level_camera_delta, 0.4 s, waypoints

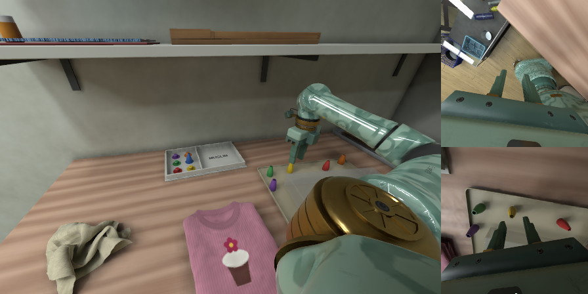R 270 352 508, -1 100 0, 84 1 54, 36. L -331 291 -130, 0 100 0, 77 0 64, 34. Base. Head -60 31. Camera 425, 0 52 86, 100 0 0

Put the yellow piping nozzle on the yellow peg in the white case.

R493550506500500499500 L500500500 B500500500
